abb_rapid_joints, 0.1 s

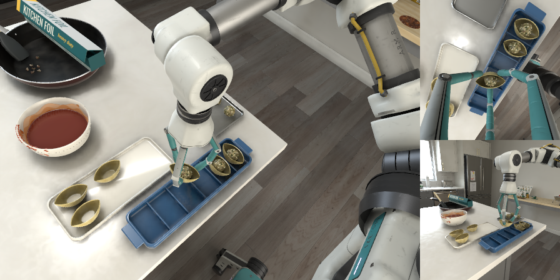R joints 126 26 -112 110 -65 75 84, 415 0 80, 0 1 -100, -99 16 0, 44, tips 0 -26 199, 24 14 199, -26 15 199. Torso joints 299. Base. Camera 235 261 656, 27 -51 -81, -77 -62 14
MoveAbsJ [126.0,26.0,-112.0,109.6,-65.3,74.8,84.2], vmax, fine, tool0;
g_MoveTo 43.5;
Set_thumb [0.0,-26.4,198.9];
Set_index [24.3,13.9,199.3];
Set_middle [-25.9,15.2,199.4];
Set_torso [299.3];
Set_base [0.0,0.0,0.0];

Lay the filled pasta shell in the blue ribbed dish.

MoveAbsJ [129.5,29.4,-115.2,115.4,-64.6,73.0,97.2], vmax, fine, tool0;
g_MoveTo 29.1;
Set_thumb [0.0,-21.3,197.8];
Set_index [16.3,11.9,197.2];
Set_middle [-17.8,10.0,197.5];
Set_torso [298.1];
Set_base [0.0,-0.2,0.0];
